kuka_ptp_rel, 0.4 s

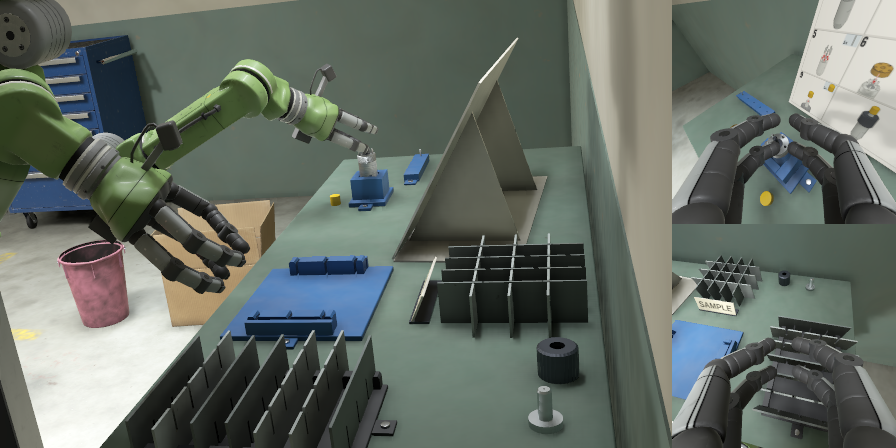R joints 23 -20 84 63 59 -107 95, 596 -306 168, 69 16 -70, 23 -97 0, 17, tips 18 -16 146, 18 17 146, -18 17 146, -18 -17 146. L joints 6 -26 73 70 -14 -84 143, 583 391 129, 57 64 -51, 67 -73 -16, 9, tips 18 13 147, 18 -12 146, -18 -12 146, -18 12 146. Torso joints 645. Base. Camera 947 -1048 469, -28 91 -32, 96 25 -12

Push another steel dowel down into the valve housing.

R: PTP_REL {A1 0.04, A2 -0.07, A3 0.06, A4 0.06, A5 0.06, A6 -0.05, A7 0.02}
R: GRIP(17.4)
L: PTP_REL {A1 0.11, A2 0.10, A3 0.72, A4 0.18, A5 0.72, A6 -1.13, A7 0.68}
L: GRIP(8.1)
L: SET_middle({middle_x 0.0, middle_y -1.1, middle_z 1.2})
